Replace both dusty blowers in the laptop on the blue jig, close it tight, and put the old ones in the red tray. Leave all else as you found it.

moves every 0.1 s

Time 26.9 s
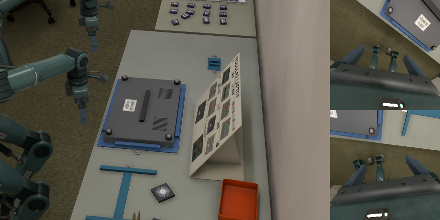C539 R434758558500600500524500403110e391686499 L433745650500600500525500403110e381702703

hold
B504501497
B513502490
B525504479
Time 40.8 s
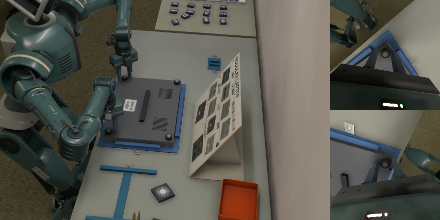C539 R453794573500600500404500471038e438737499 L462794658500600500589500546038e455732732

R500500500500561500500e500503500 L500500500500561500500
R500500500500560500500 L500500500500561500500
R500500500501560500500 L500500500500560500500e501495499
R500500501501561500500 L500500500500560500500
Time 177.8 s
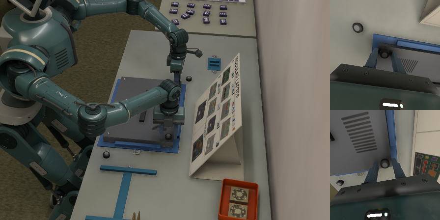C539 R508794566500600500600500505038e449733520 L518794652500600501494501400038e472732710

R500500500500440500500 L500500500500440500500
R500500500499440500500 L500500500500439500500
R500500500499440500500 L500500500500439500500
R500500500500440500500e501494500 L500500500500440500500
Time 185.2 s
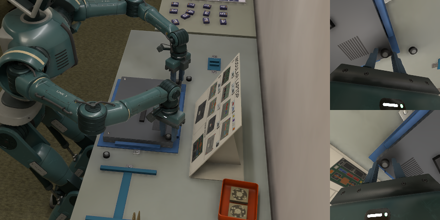C539 R508794566500600500413500549038e449731520 L518794652499600500558500581038e471735710

R500500500500439501500 L500500500500439499500
R500500500500440501500 L500500500500439499500
R500501500500440500500 L500501500500440500500
R500500500500439500500 L500500500500439500500
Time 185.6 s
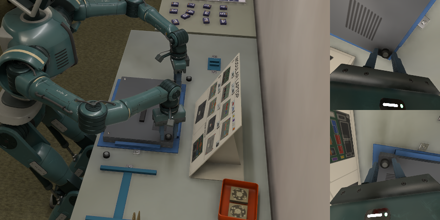C539 R508794566500600500407500462038e449731521 L519794652500600500472500596038e471735710

R500500500500439500500 L500500500500439500500
R500499500500439500500 L500500500500439500500
R500500500500439500500 L500500500500440500500e500500500
R500500500500440500500 L500500500500440500500
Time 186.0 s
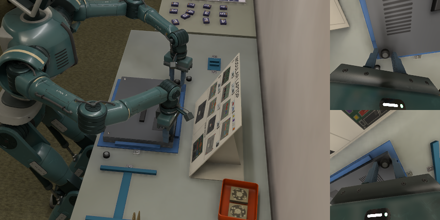C539 R508794566500600500472500404038e449730520 L518794652500600500407499538038e471736709

R500500500499439500500 L500500500500439500500
R500500500499444500483 L500500500500443500483
R500500500500463501500 L500500500500463500500
R500500500500489501500 L500500500500489500500
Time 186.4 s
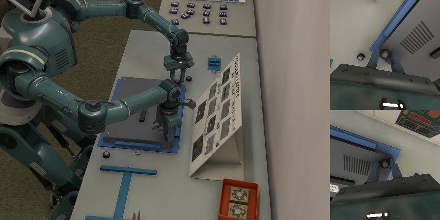C539 R508794566500600500546500411025e449730520 L519794652500600500407500464028e471737709

R500500500500521500500 L500500500500521500500
R500500500500547500500e499497499 L500500500500547500500
R500500500500559500500 L500500500500559500500
R500500500500560500500 L500500500500561500500
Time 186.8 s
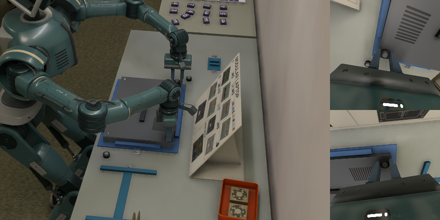C539 R508794566500600500493500400025e450730521 L518794652500600500401500517024e471736710

R500500500500561500500 L500500500500561500500
R500500500500561500500 L500500500500560500500
R500500500500561499500 L501500500500561500500
R500500500500561499500 L501500500500561500500
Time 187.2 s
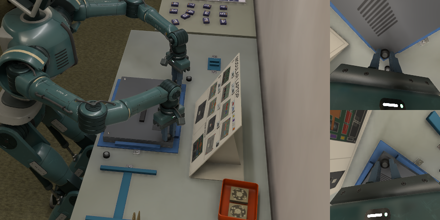C539 R508794566500600500417500444025e449731521 L518794652500600500453500588024e471736710

R500500500500561500500 L501500500500561500500
R500500500500561500500 L501500500500561500500e502494498
R500500500500560499500 L501500499500560500500
R500500500500560499500 L501500499500561500500
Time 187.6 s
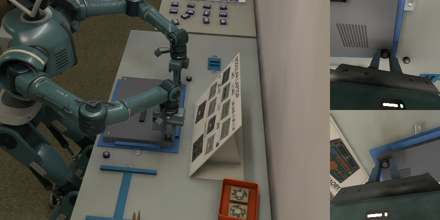C539 R508794566500600500404500529025e449731521 L518794652500600500539500592024e471734710

R500500500500561499500e501497500 L501500499500561500500
R500500500500561499500 L500500499500561500500
R500500500500561500500 L500500499500561500500
R500500500500560500500 L500500498500560500500
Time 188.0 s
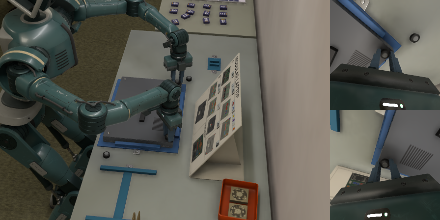C539 R508794566500600500464500593025e449731520 L518794652500600501597500526024e471734710

R500500500500560500500 L500500498500560500500
R500500500500561500500 L499500498500561500500e500495500
R500500500500561500500 L499500498500561500500
R500500500500560500500 L499500498500561501500
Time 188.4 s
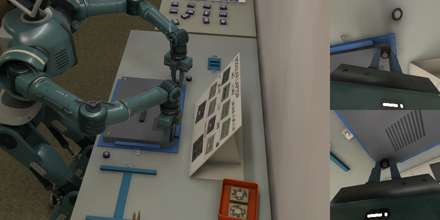C539 R508794566500600500550500586025e449731520 L519794652500600501581500441024e472732710

R500500500500560500500 L499500498500561501500
R500500501500561500500 L498500499500561501500
R500500501500561500500 L498500499500561501500
R500500501500560500500 L498500499500561501500
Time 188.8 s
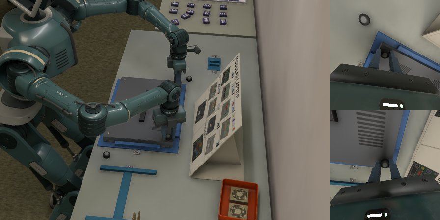C539 R508794566500600500599500514025e449732520 L519794652500600500504500400024e472732710

R500500500500560500500 L499500499500561501500
R500500500500556500500 L499500499500556501500
R500500500500536500500 L499500500500535500500
L499500500500514500500
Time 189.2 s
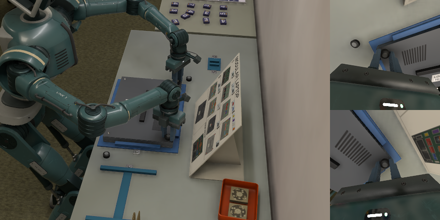C539 R508794566500600500582500443025e449733520 L519794652500600500435500424024e472732710

hold
hold
R500500500500501500513 L499500500500500501514
R500500500500498500500 L499500500501497501500
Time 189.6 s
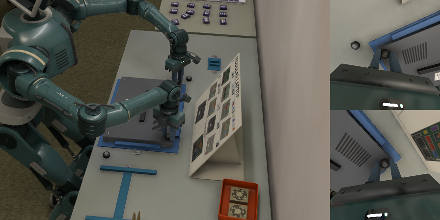C539 R508794566500600500581500441031e449733520 L519794652500600500433500426025e472732710

R500500500499477500500 L499500500500476500500
R500500500499453500500 L500500500500453500500
R500500501500442500500 L500500500500442500500
R500500500500440500500 L500500500500440500500e501498499
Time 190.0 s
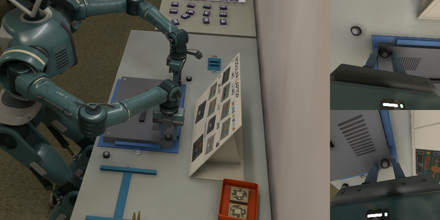C539 R508794566500600500600500494038e449733521 L518794652500600500483500401038e472732710

R500500499500440500500 L500500500500440500500
R500500500500440501500 L501500500500440500500
R500500500500440500500e502494501 L500500500500440500500
R500500500500439500500 L500500500500439500500
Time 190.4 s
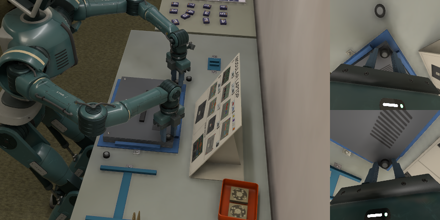C539 R508794566500600500567500574038e449732521 L519794652499600500566501425038e472732709

R500499500500439500500 L500500500500439499500
R500500500500440500500 L500500500500440499500
R500500500500440500500 L500500500500440500500
R500500500500440500500 L500500500500440500500
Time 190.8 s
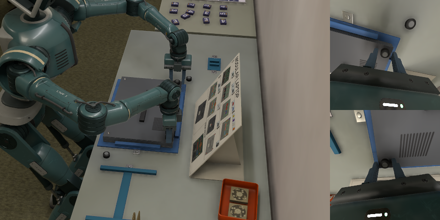C539 R508794566500600500484500599038e449731520 L519794652500600500600500505038e472733710

R500500500500439500500 L500500500500439500500
R500500500500439500500 L499500500500439500500
R500500500500439500500 L500500500500439500500
R500500500500439500500 L500500500500439500500e500499500
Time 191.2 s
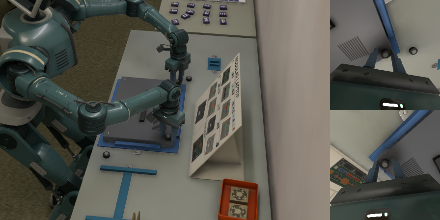C539 R508794566500600500413500549038e449731520 L518794652500600500558500582038e471734710

R500500500500439500500 L500500500500439499500
R500500500500440500500 L500500500500440499500
R500501500499440500500 L500500500500439500500
R500500500499440500500 L501500500500440500500
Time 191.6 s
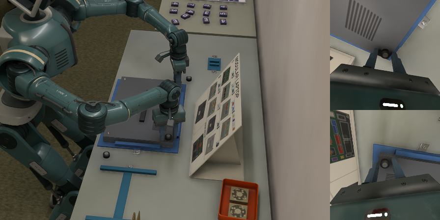C539 R508794566500600500407500462038e449731520 L518794652500600500472500596038e471735710

R500499500500439501500 L500500500500440500500
R500500500500439501500 L499500500500439500500
R500500500500439500500 L500500500500439500500
R500500500500440500500 L500500500500440500500
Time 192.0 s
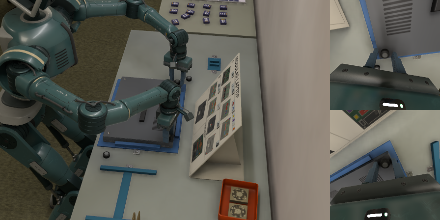C539 R508794566500600500473500404038e449731520 L518794652500600500407500537038e471736710

R500500500500440500500 L500500500500440500500
R500500500500444500484e501496501 L500500500500444500483e500501500
R500500500500463500500 L500500500500464500500
R501500500500489500500 L500500500500489500500
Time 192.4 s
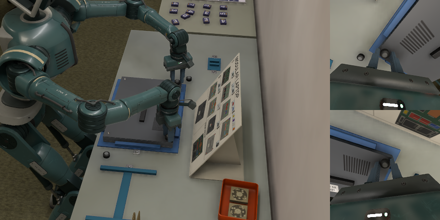C539 R508794566500600500546500411025e449730520 L519794652500600500407500464025e471737709

R500500500500521500500 L500500500500521500500
R500500500500547500500 L500500500500547500500
R500500500500559500500 L500500500500558500500
R500500500500561500500 L500500500500560500500
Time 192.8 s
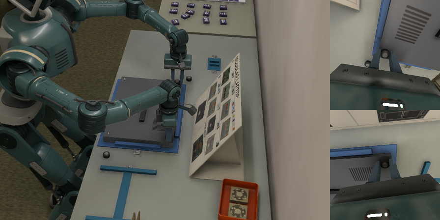C539 R508794566500600500493500400024e449730520 L518794652500600500401500517024e471737710

R500500500500561500500 L500500500500561500500
R500500500500561500500 L500500500500561500500
R500500500500561500500 L501500500500561500500
R500500500500561500500 L501500500500561500500
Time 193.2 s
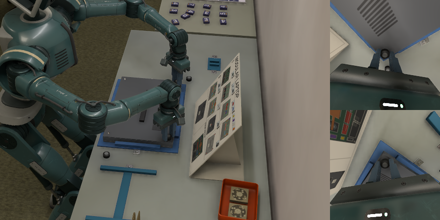C539 R508794566500600500417500444024e449731521 L518794652500600500453500588024e471736710

R500500500500560500500e500499500 L501500500500560500500
R500500500500560499500 L501500500501560500500
R500500500500561499500 L501500499501561500500
R500500500500561499500 L501500499500561500500
